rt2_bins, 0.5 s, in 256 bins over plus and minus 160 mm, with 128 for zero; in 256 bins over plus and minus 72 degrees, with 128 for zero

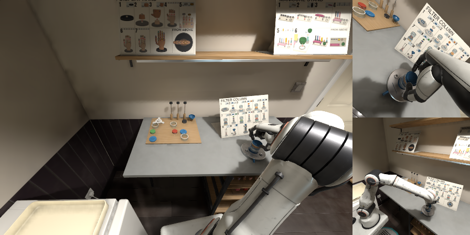R 453 -451 987, 2 0 -100, 100 6 2, 28, tips 22 32 157, 23 101 158, 9 63 89, -14 61 80, -31 59 73. Base. Camera 27 140 1553, 81 -14 -57, -17 -99 0

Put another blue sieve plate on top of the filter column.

0 128 128 134 128 128 128 191 128 123 134 127 133 134 128 128 128 128 128 128 128 128 128 128 128 128
